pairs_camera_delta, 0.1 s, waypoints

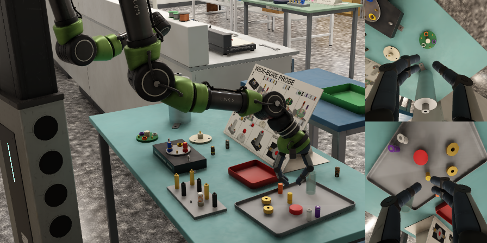R 314 166 1451, 4 94 35, -99 -1 15, 18, tips 0 -18 145, 12 17 147, -12 18 147. L -136 -150 1944, 5 94 34, -80 -17 58, 25, tips 0 22 146, 12 -20 147, -12 -20 147. Base. Camera 1511, -5 -94 -34

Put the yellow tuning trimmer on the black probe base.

R: position x=+1 y=+14 z=+5 rotation rx=-0.1 ry=-0.2 rz=+0.8 grip=-1 thumb thumb_x=+0 thumb_y=+0 thumb_z=+0 index index_x=+0 index_y=+0 index_z=+0 middle middle_x=+0 middle_y=+0 middle_z=+0 | L: position x=+0 y=+0 z=+0 thumb thumb_x=+0 thumb_y=+0 thumb_z=+0 index index_x=+0 index_y=+0 index_z=+0 middle middle_x=+0 middle_y=+0 middle_z=+0 | base forward=+0 left=+0 turn_left=+0.0
